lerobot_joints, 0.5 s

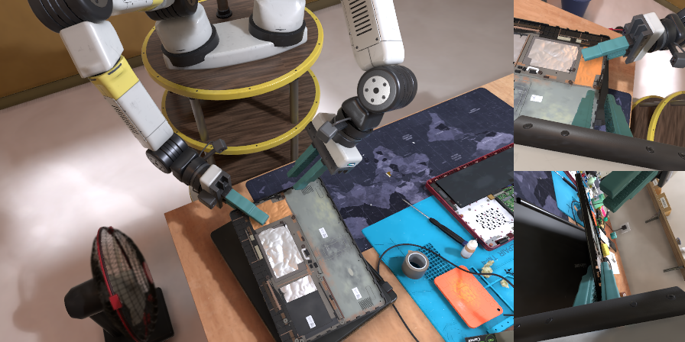R joints 21 56 8 119 124 62 -87, 678 -62 111, 73 64 -24, 29 3 96, 8. L joints -9 45 -15 88 39 62 78, 638 30 167, -11 -54 -83, -96 -16 23, 20. Camera 1109 -111 781, -64 8 -76, 22 97 -8
{"right_j1.pos": 20.8, "right_j2.pos": 56.1, "right_j3.pos": 8.0, "right_j4.pos": 118.8, "right_j5.pos": 123.7, "right_j6.pos": 61.6, "right_j7.pos": -86.8, "right_grip.pos": 7, "left_j1.pos": -8.6, "left_j2.pos": 45.3, "left_j3.pos": -14.5, "left_j4.pos": 88.5, "left_j5.pos": 38.8, "left_j6.pos": 62.0, "left_j7.pos": 77.8, "left_grip.pos": 18}

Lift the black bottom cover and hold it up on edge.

{"right_j1.pos": 21.4, "right_j2.pos": 49.3, "right_j3.pos": 11.1, "right_j4.pos": 121.9, "right_j5.pos": 123.6, "right_j6.pos": 57.8, "right_j7.pos": -75.1, "right_grip.pos": 0, "left_j1.pos": 9.2, "left_j2.pos": 36.5, "left_j3.pos": -8.8, "left_j4.pos": 98.3, "left_j5.pos": 48.5, "left_j6.pos": 60.0, "left_j7.pos": 49.8, "left_grip.pos": 84}
